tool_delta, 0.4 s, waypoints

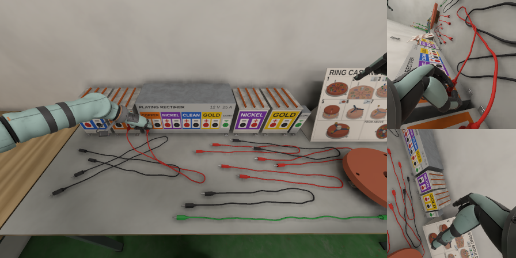R 411 162 288, 28 96 11, -36 0 93, 61, tips 13 -11 103, 13 89 104, 5 37 63. L -206 454 444, 0 91 41, -100 1 -1, 5, tips 15 -24 89, 16 -46 88, 6 -37 62. Base. Head 0 34. Camera 507, 0 72 70, 100 0 0

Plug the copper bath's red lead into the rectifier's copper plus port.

R496499504500500500499t500500500i500500500m500500501 L515489498499500500506t500499500i497486508 B500499499
